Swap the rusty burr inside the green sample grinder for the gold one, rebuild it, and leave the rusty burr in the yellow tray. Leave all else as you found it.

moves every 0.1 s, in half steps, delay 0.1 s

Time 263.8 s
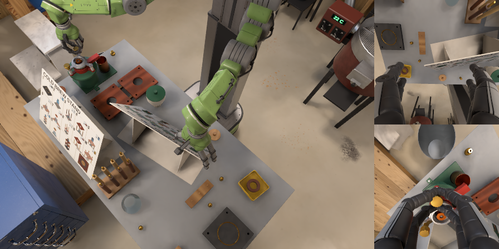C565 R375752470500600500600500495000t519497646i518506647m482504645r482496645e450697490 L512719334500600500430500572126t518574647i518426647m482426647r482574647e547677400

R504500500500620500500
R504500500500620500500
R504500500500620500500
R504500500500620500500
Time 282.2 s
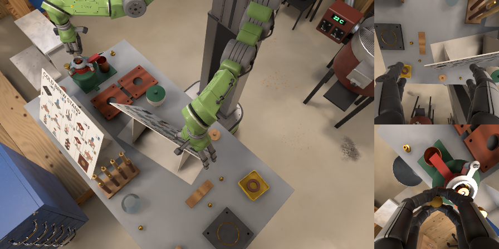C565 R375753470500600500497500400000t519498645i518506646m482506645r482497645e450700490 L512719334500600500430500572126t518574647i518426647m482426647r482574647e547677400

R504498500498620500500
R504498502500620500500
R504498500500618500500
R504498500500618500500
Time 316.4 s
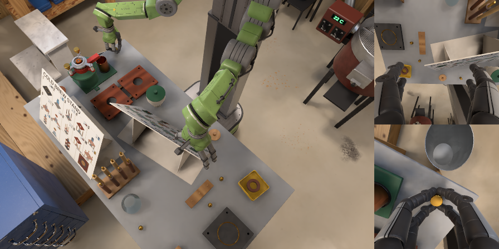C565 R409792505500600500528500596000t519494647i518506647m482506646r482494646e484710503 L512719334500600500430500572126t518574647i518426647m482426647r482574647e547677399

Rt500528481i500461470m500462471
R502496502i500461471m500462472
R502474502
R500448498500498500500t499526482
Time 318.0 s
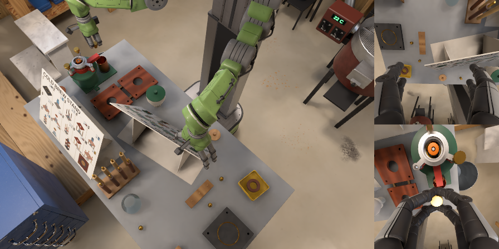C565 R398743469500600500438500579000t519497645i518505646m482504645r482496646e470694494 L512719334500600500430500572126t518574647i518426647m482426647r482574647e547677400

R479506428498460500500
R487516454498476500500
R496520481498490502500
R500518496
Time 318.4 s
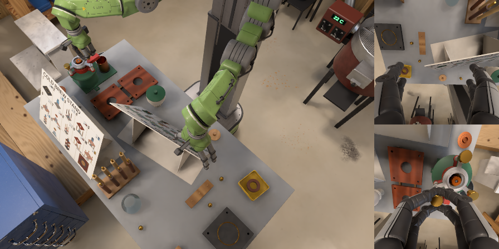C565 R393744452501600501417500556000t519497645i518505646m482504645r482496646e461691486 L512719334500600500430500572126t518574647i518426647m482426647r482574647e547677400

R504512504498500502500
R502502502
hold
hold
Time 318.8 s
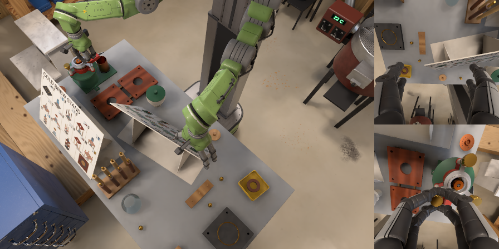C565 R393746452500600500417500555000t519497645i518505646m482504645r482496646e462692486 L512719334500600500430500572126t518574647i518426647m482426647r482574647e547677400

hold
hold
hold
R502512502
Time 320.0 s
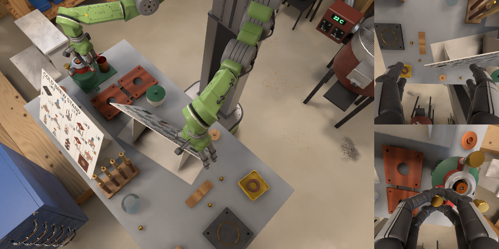C565 R393752452500600500417500555000t519497645i518505646m482504645r482496646e462694486 L512719334500600500430500572126t518574647i518426647m482426647r482574647e547677400

R502500500500548500500
R502500500500592500500
R502500500500616500500
R502500500500620500500
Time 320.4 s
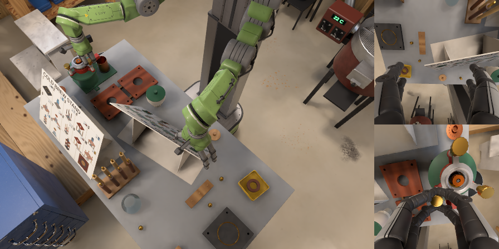C565 R393752452500600500460500591000t519497645i518505646m482504645r482496646e462696486 L512719334500600500430500572126t518574647i518426647m482426647r482574647e547677400

R502500500500620500500
R502500500500620500500
R502500500500620500500
R502500500500620500500
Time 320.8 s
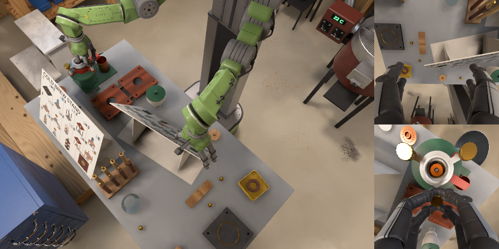C565 R393752452500600500535500593000t519497645i518505646m482504645r482496646e462698486 L512719334500600500430500572126t518574647i518426647m482426647r482574647e547677400

R502500502500618500500
R502500500500618500500
R502500500500620500500
R502500500500620500500
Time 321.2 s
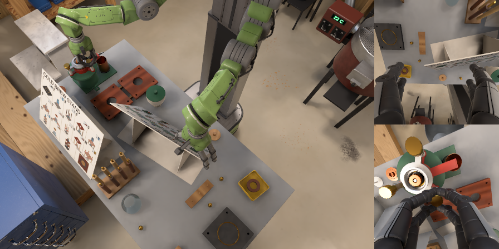C565 R393752452500600500595500532000t519497645i518505646m482504645r482496646e461700486 L512719334500600500430500572126t518574647i518426647m482426647r482574647e547677400

R502500500500620500500
R502500500500620500500
R502500500500620500500
R502500500500620500500
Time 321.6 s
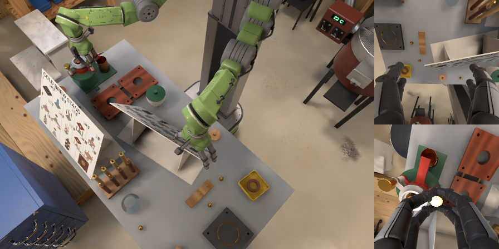C565 R393752452500600500578500438000t519497645i518505646m482504645r482496646e461703485 L512719334500600500430500572126t518574647i518426647m482426647r482574647e547677400

R502500500500620500500
R502500500500620500500
R502500502500618500500
R502500502500618500500
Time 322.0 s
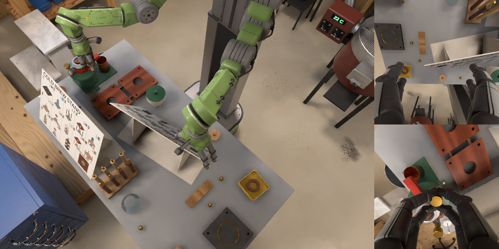C565 R393752452500600500501500400000t519497645i518505646m482504645r482496646e461704485 L512719334500600500430500572126t518574647i518426647m482426647r482574647e547677400

R502500502500620500500
R502500500500620500500
R502500500498620500500
R502500500498620500500
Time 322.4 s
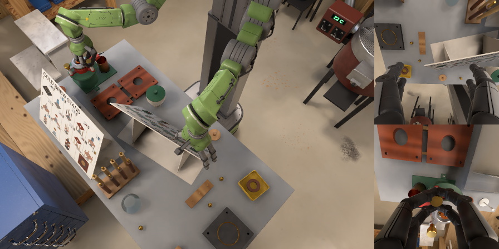C565 R393752452500600500423500436000t519497645i518505646m482504645r482496646e460706485 L512719334500600500430500572126t518574647i518426647m482426647r482574647e547677400

R502500500500620500500
R504500500500610500500t499534473i500452455m500453456r500547456
R502500500500564500500t499525482i500461469m500463470r500538470
R502500500500508500500t499506496i500486491m500487492r500513492
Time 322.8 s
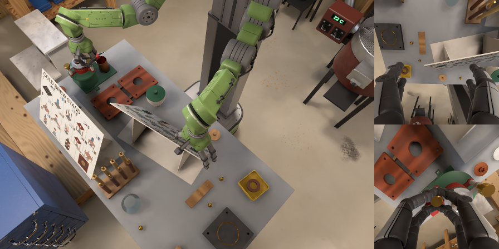C565 R393752452500600500400500500000t519497645i518505646m482504645r482496646e460707485 L512719334500600500430500572126t518574647i518426647m482426647r482574647e547677400

R504500500500448500500t500490501i500507500m500508500r500492500
R504500500500404500500t500489502i500510501m500510501r500490501
R502500500500384500500
R500500500500382500500m500507502r500493501
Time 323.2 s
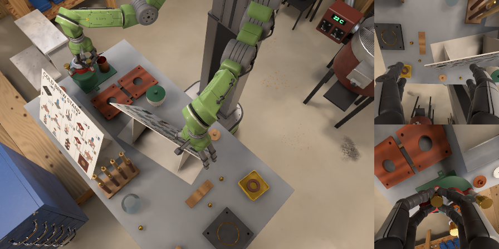C565 R393753452500600500415500447010t519486647i518513646m482512646r482488646e461706485 L512719334500600500430500572126t518574647i518426647m482426647r482574647e547677400

R500498502500382500500t500499500
R502496502500382500500m500501500r500499500
R502498502500382500500
R502498502500380500500
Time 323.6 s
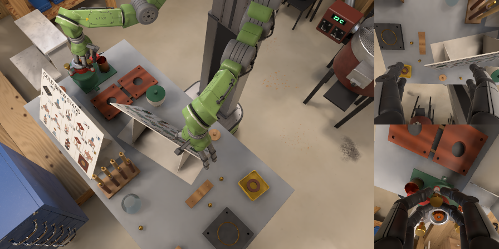C565 R393753452500600500476501403013t519485647i518515647m482515647r482485646e461705485 L512719334500600500430500572126t518574647i518426647m482426647r482574647e547677400

R502498502500380500500
R502500500500382500500
R502500500500382500500
R502498502500382500500
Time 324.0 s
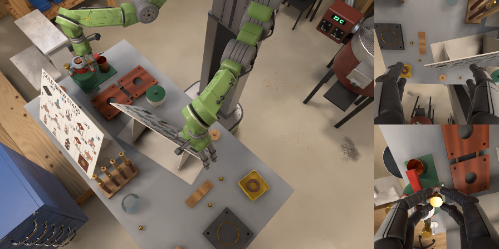C565 R393753452500600500559500420013t519485647i518515647m482515646r482485646e461704485 L512719334500600500430500572126t518574647i518426647m482426647r482574647e547677400

R502498502500382500500
R502498502500382500500
R502498500500382500500
R502498500500382500500
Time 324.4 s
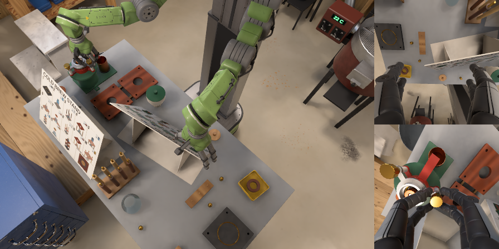C565 R393753452500600500600500494013t519485647i518515647m482515646r482485646e461702486 L512719334500600500430500572126t518574647i518426647m482426647r482574647e547677400

R502498502500382500500
R502498502500382500500
R500498500498382500500
R502500500500382500500
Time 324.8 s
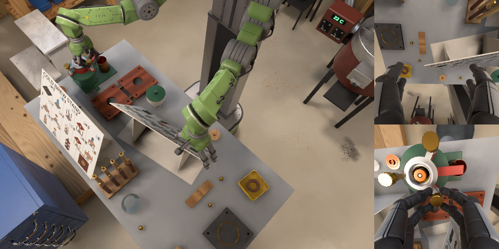C565 R393753452500600500560500580013t519485647i518515647m482515646r482485646e462699486 L512719334500600500430500572126t518574647i518426647m482426647r482574647e547677400

R502498502500382500500
R502498502500382500500t500503500i500497500m500498500r500502500
R502500502498382500500t500505500i500495500m500496500r500504500
R502498502498382500500t500505500i500494500r500504500
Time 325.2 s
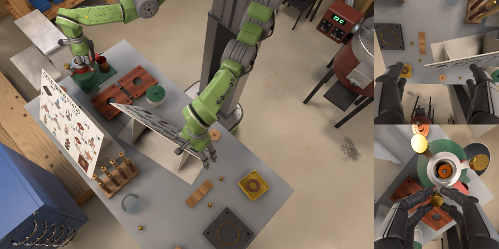C565 R393753452500600500477500597009t519488647i518513647m482514646r482486646e462697486 L512719334500600500430500572126t518574647i518426647m482426647r482574647e547677400

R502498502500382502500t500505500i500494500m500496500r500505500
R502498500500388500500t500505500i500494500m500496500r500505500
R502498500500430500500t500505500i500494500m500496500r500505500
R502498502500474500500t500504500m500496500r500505500
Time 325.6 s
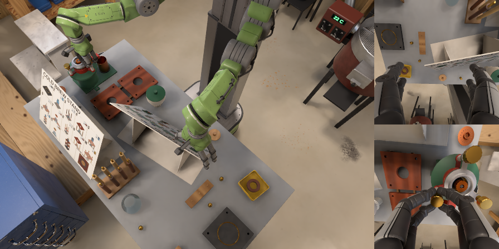C565 R393752452500600500419500559000t519493647i518508647m482510646r482491647e462695486 L512719334500600500430500572126t518574647i518426647m482426647r482574647e547677400

Rm500495500r500501500
Rt500508496i500486493m500489495r500511495
R502500500500510500500t500524485i500466477m500469480r500532479
R502500500500550500500t500536473i500452457m500455461r500546460
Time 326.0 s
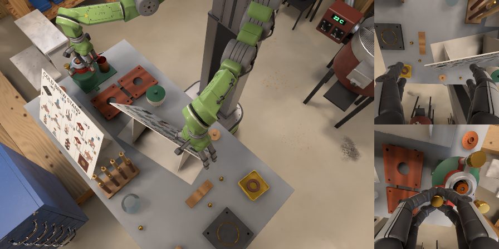C565 R393753452500600500418500557000t519495646i518506647m482506646r482495646e462695486 L512719334500600500430500572126t518574647i518426647m482426647r482574647e547677400

R502498500500594500500t500534475i500454460m500457464r500543463e498502500 Le498502498
R502498502500616500500t499534475i500453458m500456462r500544462
R502498502500620500500t499536471i500450452m500453457r500546457
R502498502500620502500r500546456
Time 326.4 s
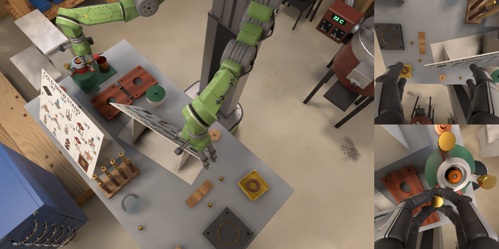C565 R393753452500600500470500595000t519497646i518505647m482505645r482496645e462695486 L512719334500600500430500572126t518574647i518426647m482426647r482574647e547677400

R502498502500620502500
R502498502500618500500
R502498502500618500500
R502496500500620500500
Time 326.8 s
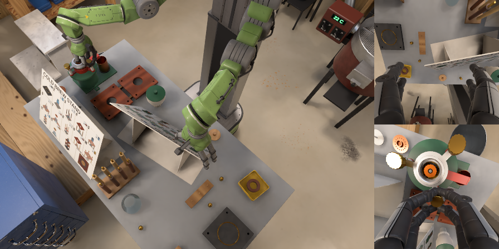C565 R393753452500600500564500577000t519497645i518505647m482505645r482496645e462699486 L512719334500600500430500572126t518574647i518426647m482426647r482574647e547677400

R502496500500620500500
R502498500500620500500
R504498500500620500500
R504496500500620500500
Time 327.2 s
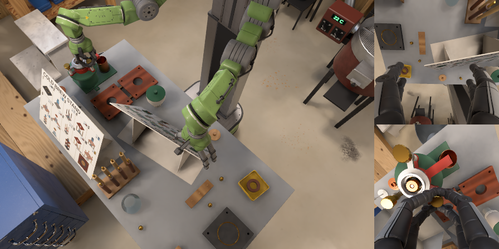C565 R393753452500600500599500510000t519497645i518506647m482505645r482496645e462701486 L512719334500600500430500572126t518574647i518426647m482426647r482574647e547677400

R502496500500620500500m500454457
R502498500500620500500
R502496500500618500500
R502496500500618500500
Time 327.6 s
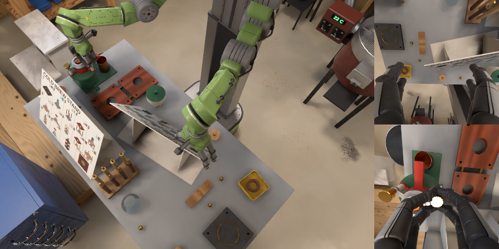C565 R393753452500600500563500422000t519497645i518506647m482505645r482496645e461703486 L512719334500600500430500572126t518574647i518426647m482426647r482574647e547677400

R502498500500620500500
R502496500500620500500
R502496500500620500500
R502496500500620502500
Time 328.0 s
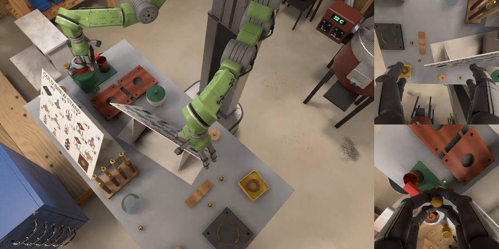C565 R393753452501600500490501400000t519497645i518506647m482505645r482496645e461704485 L512719334500600500430500572126t518574647i518426647m482426647r482574647e547677400

R502496500500620502500
R502496500500618500500
R502496500498618500500
R502496500500620500500
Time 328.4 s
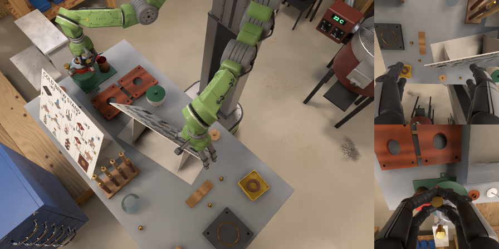C565 R393753452500600500411500454000t519497645i518506647m482505645r482496645e461706485 L512719334500600500430500572126t518574647i518426647m482426647r482574647e547677400

R502496500500612500500t500535472i500450453m500454458r500546458
R502496500500564502500t500526482i500460468m500463472r500536472
R502496500500508502500t500506495i500485490m500487492r500512492
R502496500500448500500t500490501i500507499m500507501r500492501
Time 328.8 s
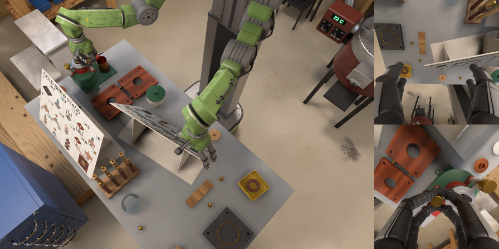C565 R393753452500600500400500502000t519497645i518506647m482505645r482496645e461707485 L512719334500600500430500572126t518574647i518426647m482426647r482574647e547677400

R502498500500404500500t499489501i500509500m500510501r500489501
R502500500500384500500i500509501
R502500500500382500500
R502498502500382500500
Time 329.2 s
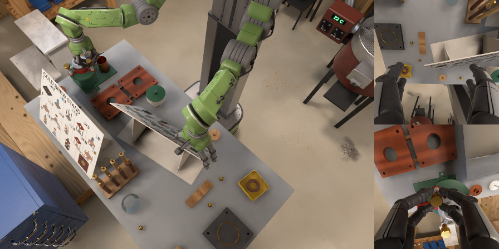C565 R393753452500600500429500430012t518486646i518514646m482514646r482486646e461706485 L512719334500600500430500572126t518574647i518426647m482426647r482574647e547677400

R502498502500382500500
R502500502500382500500
R502498502500382500500
R504498502500382500500
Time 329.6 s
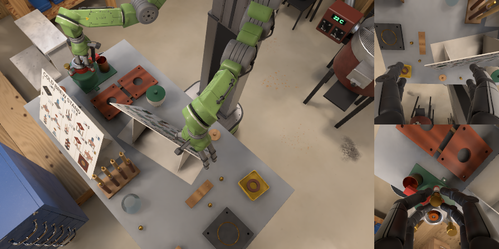C565 R393753452500600500508500400013t518485646i518515646m482515646r482485646e461704485 L512719334500600500430500572126t518574647i518426647m482426647r482574647e547677400

R502498500500382500500
R502500500500382500500
R502500502500382500500
R502498502500380500500
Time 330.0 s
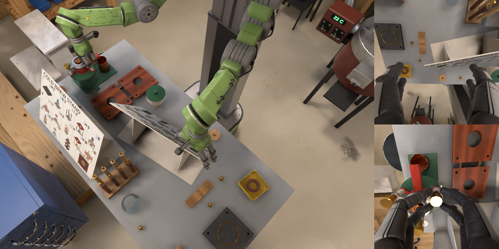C565 R393753452500600500582500443013t518485646i518515647m482515646r482485646e461703486 L512719334500600500430500572126t518574647i518426647m482426647r482574647e547677400

R502498502500382502500
R502498500500382502500
R502498500500382500500
R502498502500382500500
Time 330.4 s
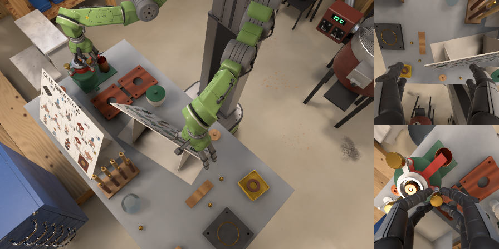C565 R393753452500600500596500527013t518485646i518515647m482515646r482485646e461701486 L512719334500600500430500572126t518574647i518426647m482426647r482574647e547677400

R502498502500382500500
R502498502500380500500
R502500500500380500500
R502498500500382500500
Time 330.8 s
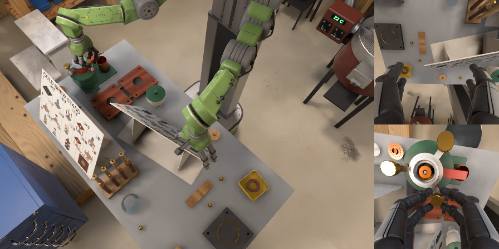C565 R393753452500600500550500586013t518485646i518515647m482515646r482485646e462699486 L512719334500600500430500572126t518574647i518426647m482426647r482574647e547677400

R502498502500382500500t500502500i500497500m500498500r500502500
R502498502498382500500t500505500i500495500m500496500r500504500
R500498502498382500500m500496500
R502500502500382500500t500505500i500495500m500495500r500504500
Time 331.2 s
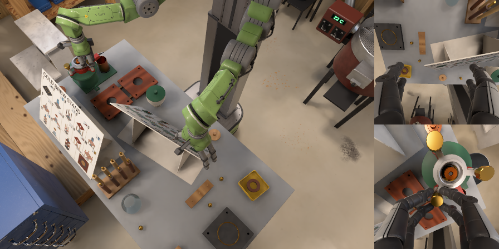C565 R393752452500600500456500590006t518489646i518511647m482512646r482487646e462696486 L512719334500600500430500572126t518574647i518426647m482426647r482574647e547677400

R502500500500390500500t500505500i500495500m500495500r500504500
R502498500500430500500t500505500i500495500m500495500r500504500
Rt500504500i500495500m500495500r500504500
Rm500495500r500505500
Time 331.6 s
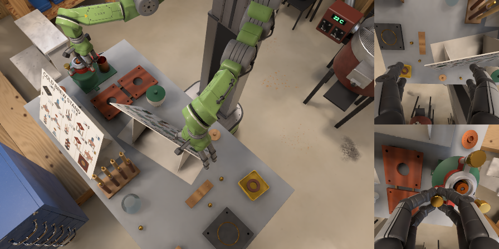C565 R393753452500600500416500555000t518494647i518508647m482508647r482491646e462694486 L512719334500600500430500572126t518574647i518426647m482426647r482574647e547677400

Rt500501500i500498499m500498500r500502500
R502498502500508500500t500516492i500477487m500478488r500521489
R502500502500550500500t500530480i500458469m500459469r500539471
R502500502500594502500t500539469i500450451m500451452r500548454
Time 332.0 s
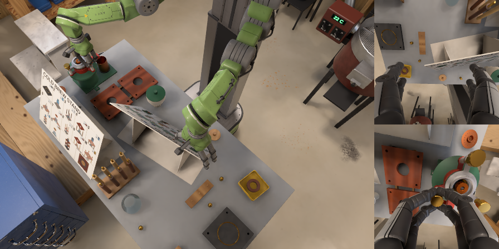C565 R393753452501600500426500567000t518495646i518505646m482505646r482495645e462695486 L512719334500600500430500572126t518574647i518426647m482426647r482574647e547677400

R502498500500614502500t500535474i500454459m500455460r500543462
R502498500500618500500t500537470i500451453m500453454r500546457
R502498502498620500500m500453455
R502498502500620500500
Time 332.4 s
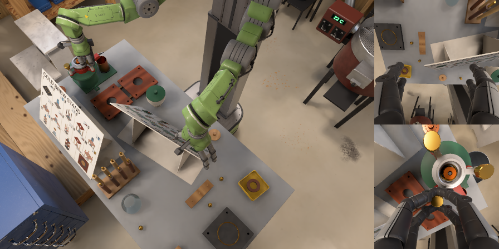C565 R393753452500600500503500600000t518496646i518505646m482505646r482496645e462697486 L512719334500600500430500572126t518574647i518426647m482426647r482574647e547677400

R502498500500620500500t500536471
R502498500500620500500
R502498502500620500500
R502498500500620500500
